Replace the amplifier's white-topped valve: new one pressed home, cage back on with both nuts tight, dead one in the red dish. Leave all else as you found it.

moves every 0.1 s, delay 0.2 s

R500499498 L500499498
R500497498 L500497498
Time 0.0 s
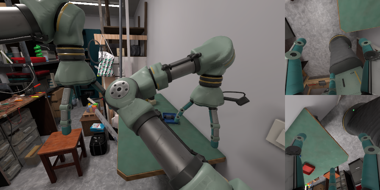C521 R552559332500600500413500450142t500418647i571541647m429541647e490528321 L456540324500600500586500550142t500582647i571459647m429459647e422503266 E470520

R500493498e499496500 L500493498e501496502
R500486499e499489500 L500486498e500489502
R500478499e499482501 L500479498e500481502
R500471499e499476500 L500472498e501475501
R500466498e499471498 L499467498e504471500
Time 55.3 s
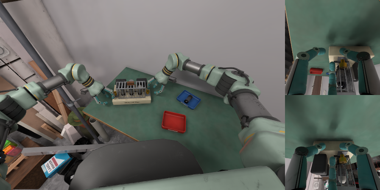C550 R517635380456590498460478411044t500470647i526515646m474515647e585573327 L445636360544590502451522584044t500530647i525485646m474484647e386575298 E494550

R513500463 L491499539
R496500462 L509500541
R482500468 L522499534
R479500488 L524500514
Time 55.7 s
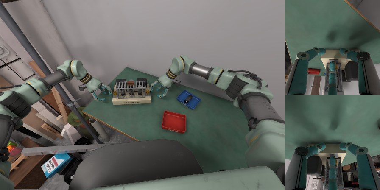C550 R522636370456590498460479411043t500470647i526515646m474515647e596573321 L440636370545590502451523584044t500530647i525485646m474484647e393573304 E494550

R487500507 L516499495
R502500518 L501500485
R512500520 L490500483
R511500521 L493500480m502497500
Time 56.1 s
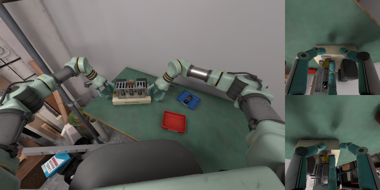C550 R516636368456590498460479411043t500470647i526515646m474515647e594574322 L445636373544590502451522584044t500530647i525485646m473486647e398573307 E494550

R503501523 L502501478m503497500
R489500518 L516501482m503495500
R481501512m495497500 L524502488m500493501
R488501515m491498502 L516502486m497489503
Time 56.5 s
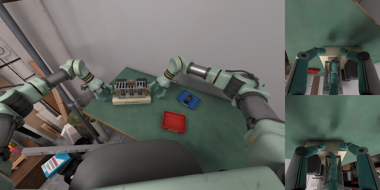C550 R519635374456590498460478411041t500470647i526515646m479517646e592573323 L443635367544590503450522584041t500530647i525485646m475493645e391573302 E494550

R501502519m490501502 L502503483m492486505
R511501519m494503502 L485502491m489488505
R510500513m500502500 L475500506m497498501
L480499524m499503500
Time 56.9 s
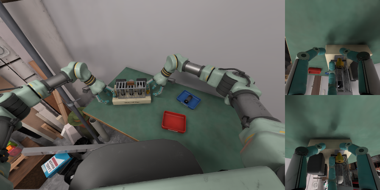C550 R515636378456590498460478411044t500470647i526515646m472513647e586573326 L446636362544590503450522584044t500530647i525485646m475483647e389575300 E494550

L490499537m501505499
L509499540
Rm501500500 L522499533
L524500514m500501500
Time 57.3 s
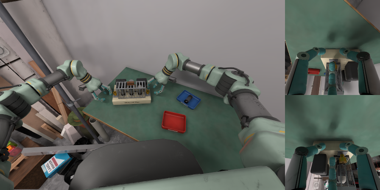C550 R517635380456590498460478411044t500470647i526515646m473515646e585573327 L440636370545589502450523584044t500530647i525485646m474484647e393573304 E494550

L516499495
L501500485
L490500483
L493500481
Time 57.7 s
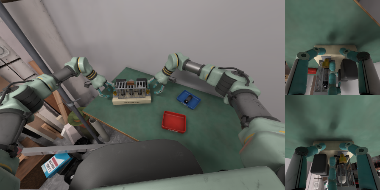C550 R517635380456590498460478411044t500470647i526515646m474515646e585573327 L445636372544590502450522584044t500530647i525485646m472488647e396573306 E494550

L502500479m502496500
L516501483
L524502488m500493501e500508498
L516502486m496491503
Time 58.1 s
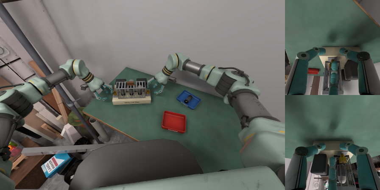C550 R517635380456590498460478411044t500470647i526515646m474515646e585573327 L443635366544590503450522584040t500530647i525485646m477493644e390573301 E494550

L503503482m491487505
L485501491m488489505
L475500506m497498501
L479500525m500502499
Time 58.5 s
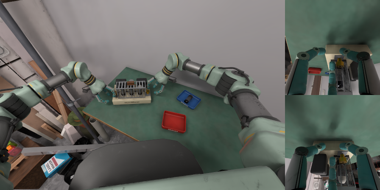C550 R517635380456590498460478411044t500470647i526515646m474515646e585573327 L445636361544590503450522584045t500530647i525485646m474482647e388575299 E494550

L490500538m501504499
L509500540
L522499533
L524499513
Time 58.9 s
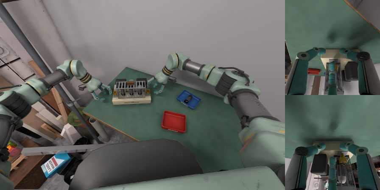C550 R517635380456590498460478411044t500470647i526515646m474515646e585573327 L440636369544590502450523584044t500530647i525485646m473484647e390574301 E494550

L516499495
L501499485
L491500483
L493500481
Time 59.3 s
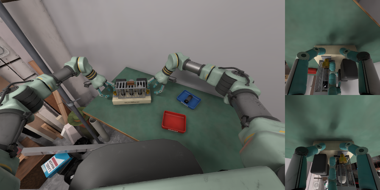C550 R517635380456590498460478411044t500470647i526515646m474515646e585573327 L445635372544590502451522584044t500530647i525485646m473486647e398573307 E494550

L502501479m502496500
L516501483
L524501488m501493501
L516502486m497490503
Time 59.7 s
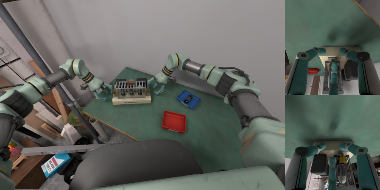C550 R517635380456590498460478411044t500470647i526515646m474515646e585573327 L443635367544590503450522584041t500530647i525485646m475493645e391573302 E494550

L503502482m494490504
L493501484m495494502
L494500490m499500500
L498500496m500503499
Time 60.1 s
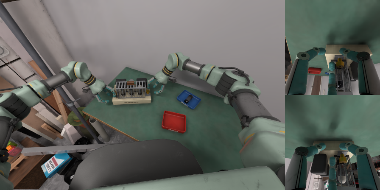C550 R517635380456590498460478411044t500470647i526515646m474515646e585573327 L446635361544590502450522584044t500530647i525485646m475482647e389575300 E494550

Lm500504499
hold
hold
R502498502502495499500t500504500i497498500m503498500 L491499509
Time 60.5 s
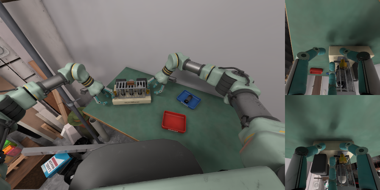C550 R517635380456590498460478411044t500470647i526515646m474515646e585573327 L445636359544590502450522584044t500530647i525485646m474485646e386575298 E494550

R502494502504490499500t500505500i496498500m504498500 L482499517
R502490501507484498500m504498500 L482499531
R501488500509481498500t500504498i495497498m505497498 L491500539
R500488499510478497500t500515494i482489491m519489491 L509500540
R499488497510477497500t500504499i495497498m506497498 L522499533
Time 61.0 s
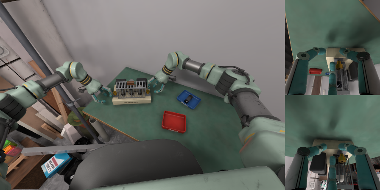C550 R517634381457590498467482407036t500475646i522513646m477513646e585571327 L440635363544590502450522584044t500530647i525485646m474485646e387574299 E494550

R498490495510476496500t500510496i487493494m513492494 L524499514
R496490494510476497500t500491504i510506505m490505505 L516499496
R495491493510476497500 L501500485
R495492492509476497500i511506505 L490500483
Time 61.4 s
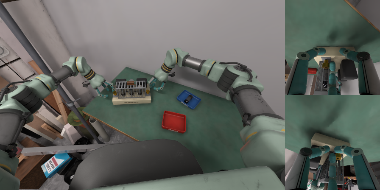C550 R516630379461592498491494401013t500484643i512507642m488507642e585567328 L444635374545589502451523584044t500530647i525485646m474485646e398573307 E494550

R494492491509475497500t500497501 L493501480m502498500
R494493490509475497500 L502501479
R494493490509476497500 L516501484m502496501
R494493491508477497500 L523501490m500495501
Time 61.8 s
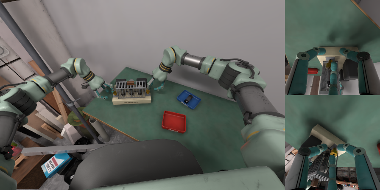C550 R514627377465594498517504402032t500476647i521512646m479511646e584564329 L443635369544590503450522584043t500530647i525485646m473488646e392573303 E494550

R495494493506480497500 L514500488
R496496494505483497500 L499500484m497497501
R498497496504488498500 L482500491m498500500
R499498497503491499500 L475500505m499501500
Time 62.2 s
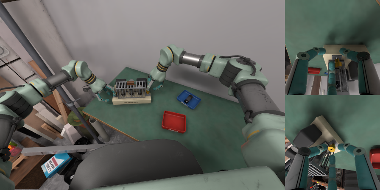C550 R512625373469595498544513411033t500476647i521512646m479512646e583560330 L447635363544590502450522584043t500530647i525485646m475484647e389574300 E494550

L480500525m499502500
L490499537
L508499540m500501500
L522499533
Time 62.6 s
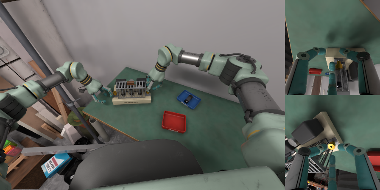C550 R511624372471596499552515416033t500476647i521512646m479512646e583560330 L441636363544590502450522584044t500530647i525485646m474484647e387574299 E494550

L524500514
L517499496
L501500485
L490500483
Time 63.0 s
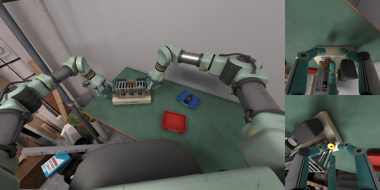C550 R511624372471596499553515416033t500476647i521512646m479512646e583559330 L445635374544590502451523584044t500530647i525485646m474485647e398573307 E494550

L492501480
L502501479m502497500
L516501484m501495500
L523501490
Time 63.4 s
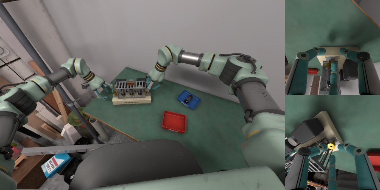C550 R511624372471596499553515416033t500476647i521512646m479512646e583560330 L443635368544590503450522584043t500530647i525485646m474488646e391573302 E494550

L514501487m499494501
L502500482500501501500t500496500i497502500m500499502
L493498485502504502500t500495500i496502500m502502501
L497496493504510502500m503504500
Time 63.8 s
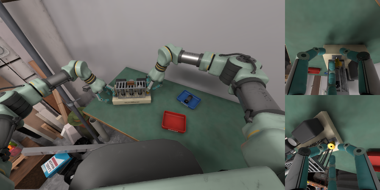C550 R511624372471596499553515416033t500476647i521512646m479512646e583560330 L447635363544590502450522584043t500530647i525485646m476484646e389574300 E494550

L503493502507516503500t500490496i488507495m511508495
L506491506508520504500t500499500i499501500m501501500
L507490508509522505500
L507490508510523505500
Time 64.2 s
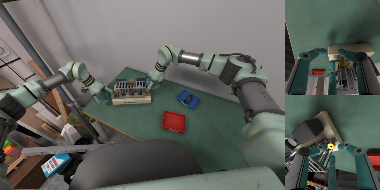C550 R511624372471596499553515416033t500476647i521512646m479512646e583560330 L446635360543590502457518588030t500523646i520488645m480488646e387573299 E494550

L507490509510524505500
L507490509510524505500
L508489509509525505500
L507490509509524505500
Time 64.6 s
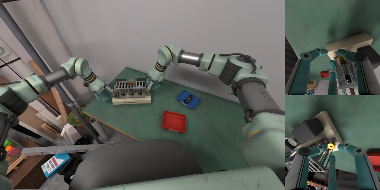C550 R511624372471596499553515416033t500476647i521512646m479512646e583560330 L447632362539592502479506598032t500524647i521488646m479488646e389570302 E494550

L507490509509524504500
L507490509509524504500
L508490508508524504500
L507490508507523505500
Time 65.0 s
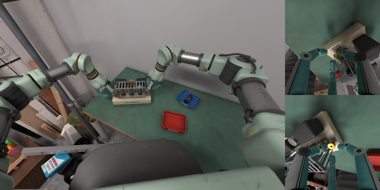C550 R511624372471596499553515416033t500476647i521512646m479512646e583559330 L448628365535594502506496600033t500524647i521488646m479488646e392566305 E494550

L507491507506520504500
L505493506505517503500
L504495505504512502500
L504497504502508502500
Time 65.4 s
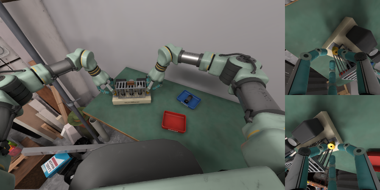C550 R511624372471596499553515416033t500476647i521512646m479512646e583559330 L450625367531595502531488594033t500524647i521488646m479488646e396562308 E494550

L503498503501505501500
hold
hold
hold
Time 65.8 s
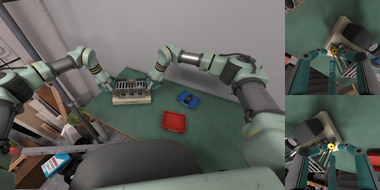C550 R511624372471596499553515416033t500476647i521512646m479512646e583559330 L451624368529596502542486590033t500524647i521488646m479488646e397561309 E494550

hold
R500507501 L504506502
R499513501499501500500 L506512502500500501500
R498518500 L508517502
R498518500 L508517502
